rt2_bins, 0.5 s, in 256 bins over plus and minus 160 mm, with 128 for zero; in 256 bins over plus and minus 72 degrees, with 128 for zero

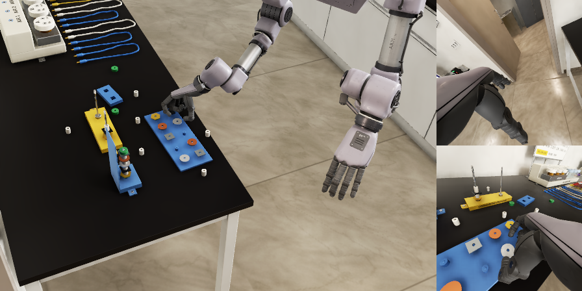R 311 -328 35, 42 11 -90, 10 -99 -7, 27, tips 15 18 109, 24 76 110, 5 44 74, -11 40 66, -27 38 59. L 494 296 315, 0 0 -100, -100 0 0, 96, tips 15 12 123, 26 -105 124, 5 -106 125, -16 -106 122, -40 -102 103. Base. Camera 1436 496 1285, -62 -36 -70, -55 83 5

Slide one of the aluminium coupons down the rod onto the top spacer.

0 128 128 120 128 128 128 191 128 131 128 128 126 128 128 128 128 128 128 128 128 128 128 128 128 128 128 128 128 0 128 128 128 128 128 128 128 128 128 128 128 128 128 128 128 128 128 128
